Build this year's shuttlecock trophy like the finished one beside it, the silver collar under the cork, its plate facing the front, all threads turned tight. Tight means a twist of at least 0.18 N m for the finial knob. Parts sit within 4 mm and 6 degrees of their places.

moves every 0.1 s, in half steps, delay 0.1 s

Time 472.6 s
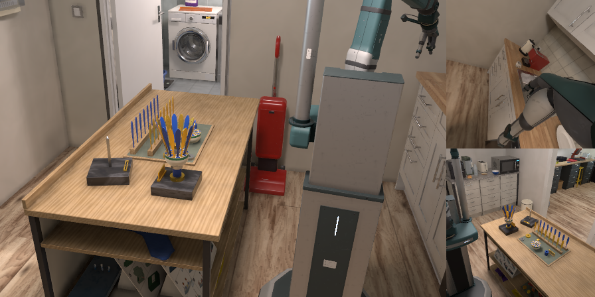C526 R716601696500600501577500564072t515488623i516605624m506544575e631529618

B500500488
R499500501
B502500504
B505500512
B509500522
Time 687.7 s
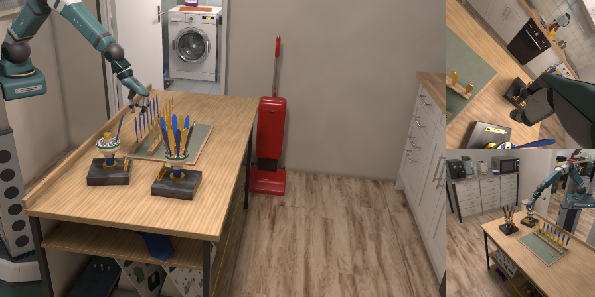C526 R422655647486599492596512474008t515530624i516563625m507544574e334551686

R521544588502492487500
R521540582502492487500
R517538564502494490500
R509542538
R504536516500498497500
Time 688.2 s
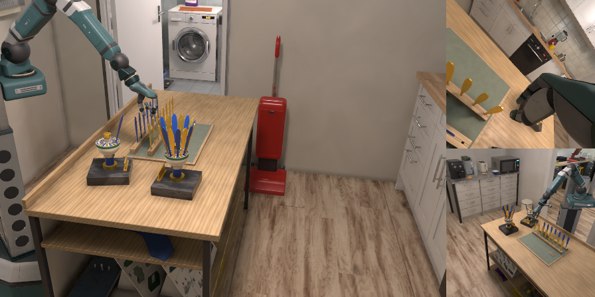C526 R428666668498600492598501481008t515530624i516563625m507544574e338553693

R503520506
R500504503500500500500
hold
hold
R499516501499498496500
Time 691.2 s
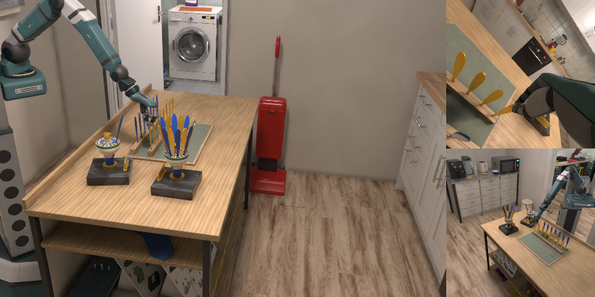C526 R428675670502600490598496483000t515542624i516555625m506544569e343558693

R495444483497496506500m500500497
R487446460493492515500
R481444440490490521500
R480440430490488524500m500500497
R477440427491486525500
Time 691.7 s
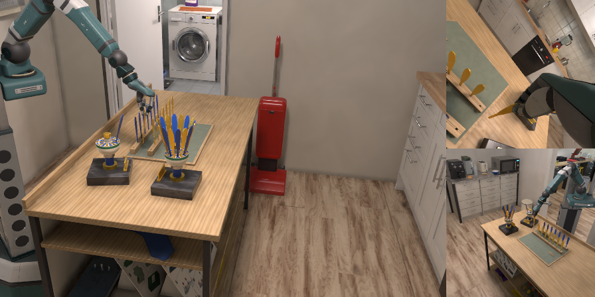C526 R425661660492598485599507489000t515542624i516555625m506544566e336551692

R476440426491484525500
R477442425492484524500m500501499
R476444423494484523500
R477452430495484521500
R480460442498486518500
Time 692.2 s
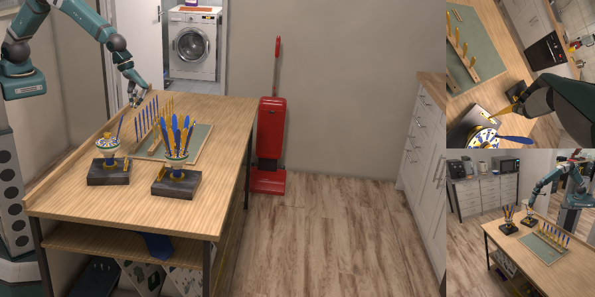C526 R418645641474593476596528502000t515542624i516555625m506545563e332550686

R487480460498490513500
R493510479
R499522493
R499514499
R499502499500500500500
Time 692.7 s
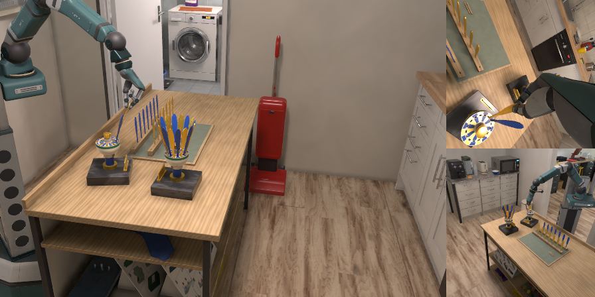C526 R415644634468591473593535507000t515542624i516555625m506545563e333553682

hold
R500500500
R501504501
R504510499
R504510499
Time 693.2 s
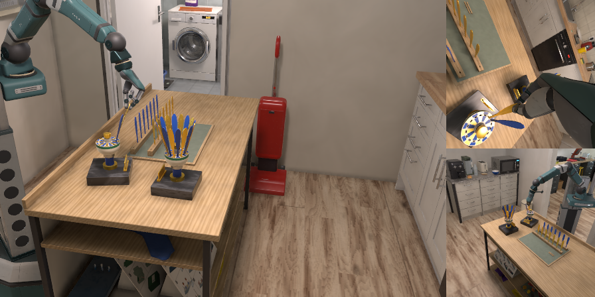C526 R415644634468591473593535507000t515542624i516555625m506545563e333553682

hold
hold
R500500500
hold
R500504500
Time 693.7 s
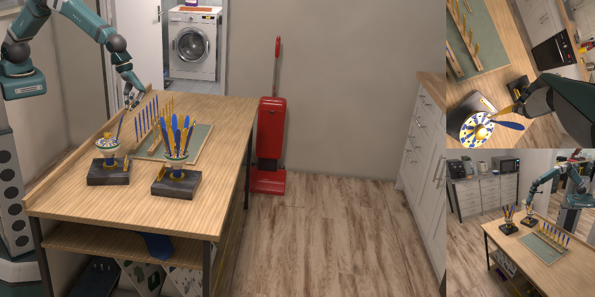C526 R416645634468591473593535507000t515542624i516555625m506545563e334554682

R499510499
R499512499
R500508497
R499504493
R495500486500502500500
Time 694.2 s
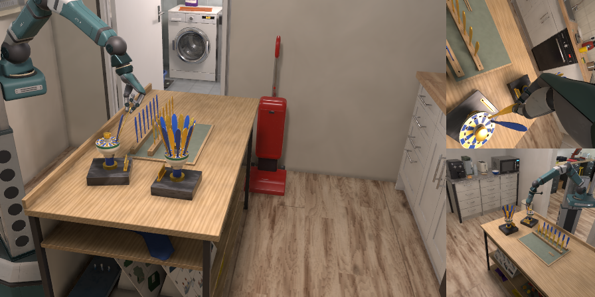C526 R416648633468591473593535507000t515542624i516555625m506545563e335554681

R489500477500506500500
R484500474500506500500
R483504480500504500500
R486508488
R490508496500502500500
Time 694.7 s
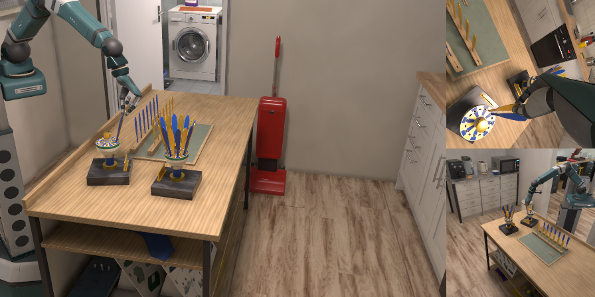C526 R412648628467591474594535504000t515542624i516555625m506545563e334555679

hold
hold
R499500499
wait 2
Rt501506498i501494498
Rt500502499i500498499
Rt500499500i500501500
Rt500497500i500503500
Rt500495500i499505500
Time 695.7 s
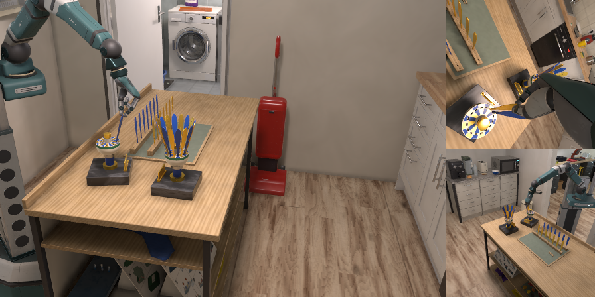C526 R411649628467591475594535503000t515541624i516555625m506545563e333554679

Rt500491500i499508500m500498503
Rt500493500i499505500m500498505
Ri500502500m500499508
R501498501
R507482502m500500504
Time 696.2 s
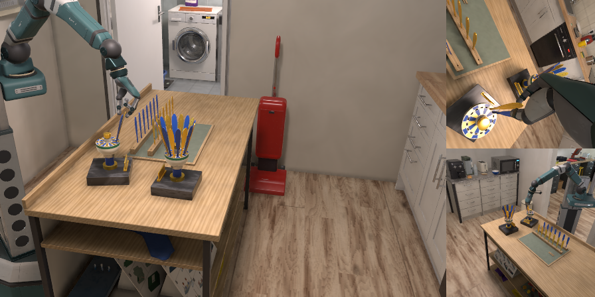C526 R411649628467591475594535503006t515532624i515562625m506543568e333554679

R513468504t500498500i500501500m500500502
R512470521500500497500m500500502
R508486543502504493500m500500502
R500512566503510489500
R494532586505514485500m500501501
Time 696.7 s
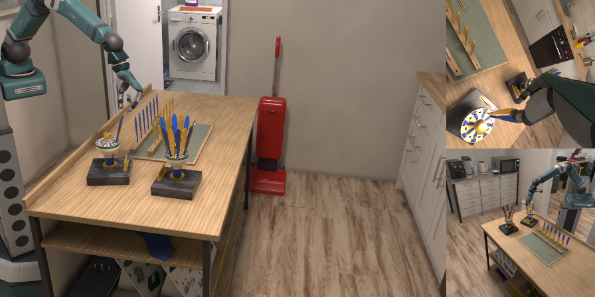C526 R414644632469592475594533502008t515530624i516563625m506543573e332552682

R493538596506514483500
R493538599507514482500
R494540600507514482500
R493542599510512482500
R493542599510512482500
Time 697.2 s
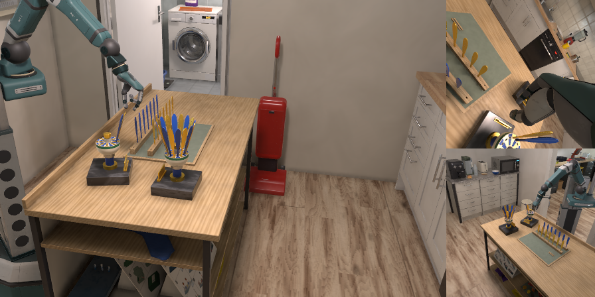C526 R413654657481597483598518491008t515530624i516563625m506544574e328545691

R493542599512512480500
R491540595513510482500
R491536586512508483500
R496540559509504489500
R499544531506502494500
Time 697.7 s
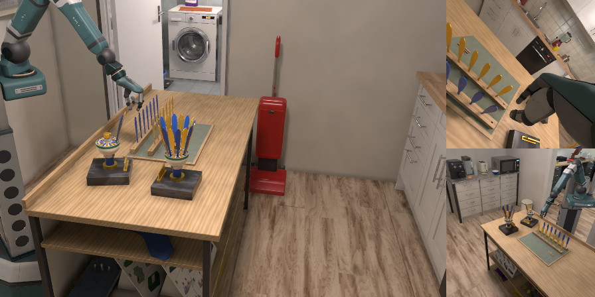C526 R411665681497600495599502483008t515530624i516563625m506544574e329544699

R501532513
hold
hold
hold
R497514500499498496500
